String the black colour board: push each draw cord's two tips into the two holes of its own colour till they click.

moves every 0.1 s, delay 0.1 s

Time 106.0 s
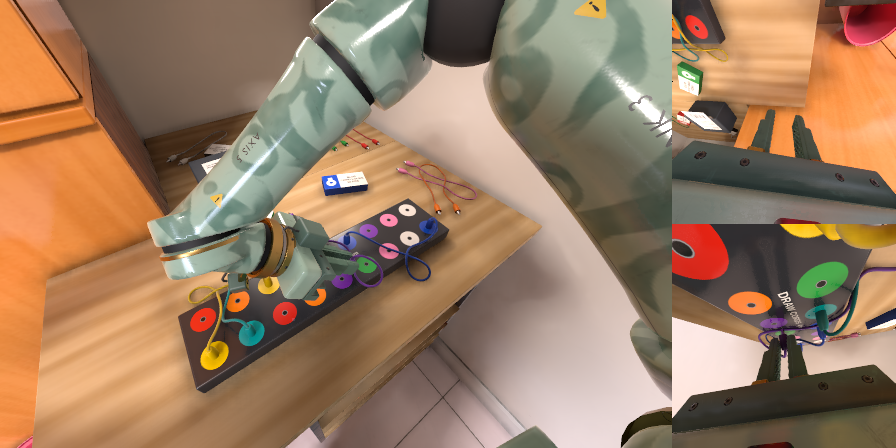C547 R505583305571564529457506590011e521503304 L410555276483587547406501465026e368532205 E480547

R488492488
R491494491
hold
hold
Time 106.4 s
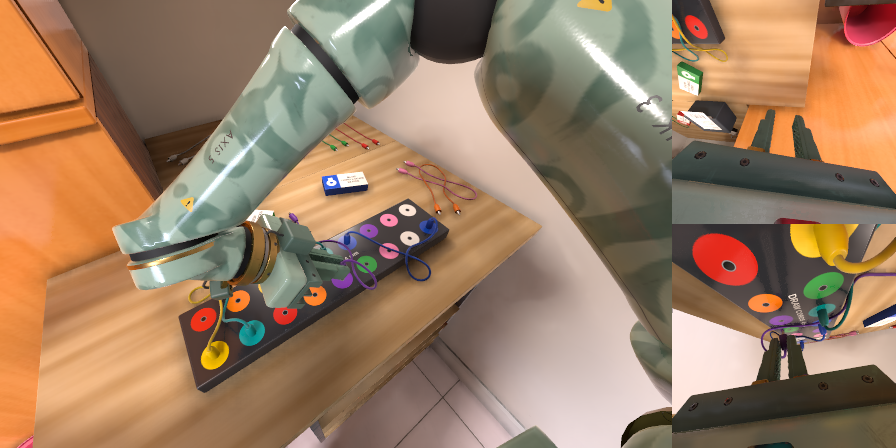C547 R501581302571564530457506590011e518502302 L410555276483587547406501465026e368533206 E480547

hold
hold
hold
hold
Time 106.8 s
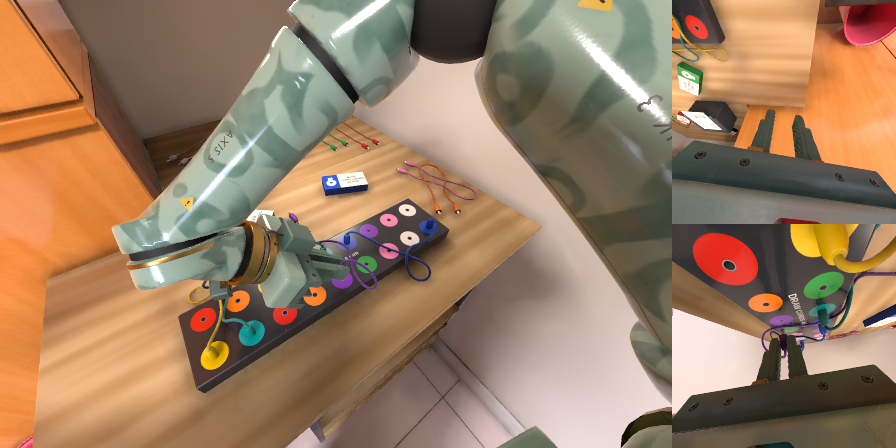C547 R502581302571564529457506590011e518502302 L410555276483587547406501465026e368532206 E480547

hold
hold
hold
hold
